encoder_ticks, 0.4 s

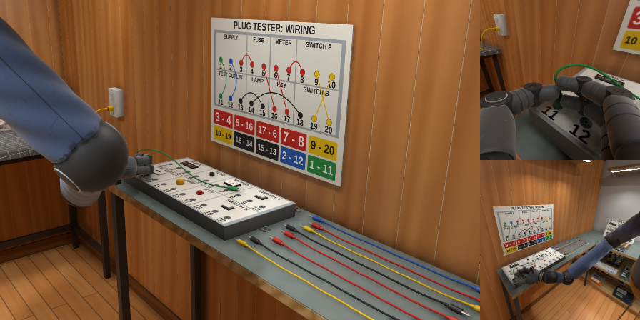R joints 40 15 -102 85 38 -18 134, 705 296 72, 70 70 -16, 71 -70 2, 0, tips 0 -12 159, 15 4 159, -15 12 160. Torso joints 928. Base. Camera 244 -1148 546, 47 83 -30, 87 -49 1
2502,2217,891,3011,2483,1846,3576,0,0,-12,159,15,4,159,-15,12,160,928,0,0,2048

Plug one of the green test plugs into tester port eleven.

2501,2217,890,3011,2484,1846,3574,4,0,-16,158,15,14,160,-15,15,160,928,0,0,2048
